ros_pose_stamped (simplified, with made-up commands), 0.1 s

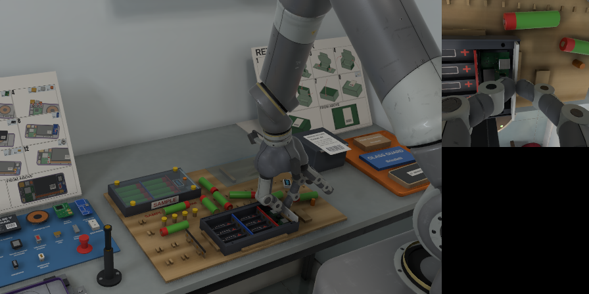R 512 -66 57, 0 -24 -97, 3 -97 24, 0, tips 0 -12 175, 30 101 174, 0 10 177, -30 108 171. Camera -261 594 720, 75 -47 -47, -49 -87 7
pose: {position: {x: 0.5116, y: -0.0656, z: 0.0566}, orientation: {x: 0.993, y: 0.016, z: -0.003, w: 0.119}}
gripper: {position: 0.0000}
thumb: {thumb_x: 0.0000, thumb_y: -0.0120, thumb_z: 0.1754}
index: {index_x: 0.0303, index_y: 0.1009, index_z: 0.1740}
middle: {middle_x: 0.0000, middle_y: 0.0096, middle_z: 0.1775}
ring: {ring_x: -0.0303, ring_y: 0.1075, ring_z: 0.1706}

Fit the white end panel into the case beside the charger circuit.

pose: {position: {x: 0.5118, y: -0.0675, z: 0.0567}, orientation: {x: 0.996, y: 0.017, z: -0.002, w: 0.083}}
thumb: {thumb_x: 0.0000, thumb_y: -0.0056, thumb_z: 0.1727}
index: {index_x: 0.0303, index_y: 0.1006, index_z: 0.1742}
middle: {middle_x: 0.0000, middle_y: 0.0007, middle_z: 0.1737}
ring: {ring_x: -0.0303, ring_y: 0.1070, ring_z: 0.1712}
